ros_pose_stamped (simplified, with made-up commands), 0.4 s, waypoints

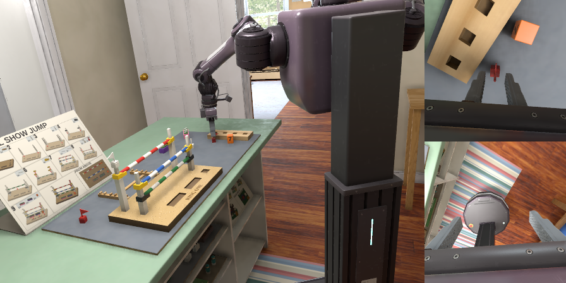R 420 -136 1099, 0 0 -100, 0 -100 0, 110. L 579 301 874, 0 1 -100, -100 7 0, 32. Base. Camera -910 471 1379, 93 -10 -34, -15 -98 -11
right_pose: {position: {x: 0.4202, y: -0.1357, z: 1.0993}, orientation: {x: -1.000, y: 0.000, z: -0.001, w: 0.000}}
right_gripper: {position: 0.1100}
left_pose: {position: {x: 0.5789, y: 0.3014, z: 0.8738}, orientation: {x: -0.681, y: 0.732, z: 0.003, w: 0.003}}
left_gripper: {position: 0.0316}
base: {forward: 0.0000, left: 0.0000, turn_left: 0.000}

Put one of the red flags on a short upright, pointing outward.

right_pose: {position: {x: 0.4201, y: -0.1359, z: 1.0993}, orientation: {x: -1.000, y: 0.000, z: -0.001, w: 0.000}}
left_pose: {position: {x: 0.5788, y: 0.3018, z: 0.8452}, orientation: {x: -0.683, y: 0.730, z: 0.000, w: 0.002}}
